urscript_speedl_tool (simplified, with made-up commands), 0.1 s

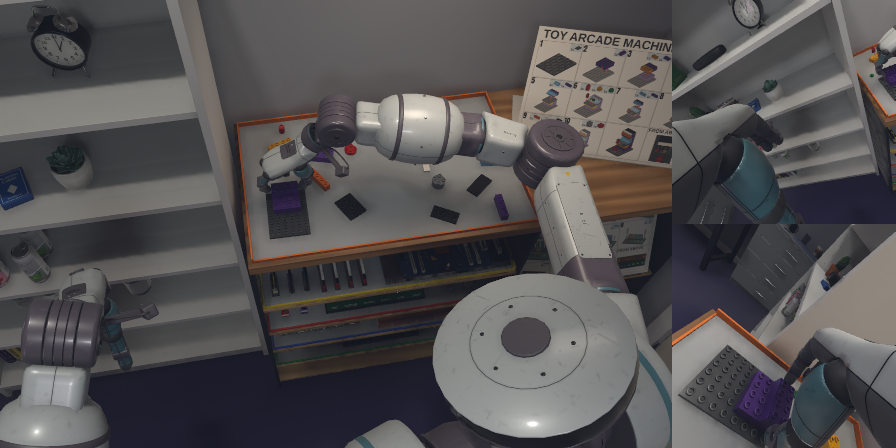R -122 1125 852, -5 98 17, -99 -3 -15, 41, tips 21 16 153, 21 101 155, 9 56 78. L -370 908 406, 0 100 0, 47 0 -88, 119, tips 21 14 152, 30 -130 154, 6 -130 154. Camera 1183, 0 83 55, 100 0 0

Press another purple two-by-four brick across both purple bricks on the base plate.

right: speedl(in_tool([0.000, 0.000, 0.000, 0.00, 0.00, 0.00]), a=5)
right: rq_move(152)
right: set_thumb([0.000, 0.013, 0.000])
right: set_index([0.000, 0.000, 0.000])
right: set_middle([0.000, -0.010, 0.021])
left: speedl(in_tool([0.000, 0.000, 0.000, 0.00, 0.00, 0.00]), a=5)
left: rq_move(0)
left: set_thumb([0.000, 0.000, 0.000])
left: set_index([0.000, 0.000, 0.000])
left: set_middle([0.000, 0.000, 0.000])
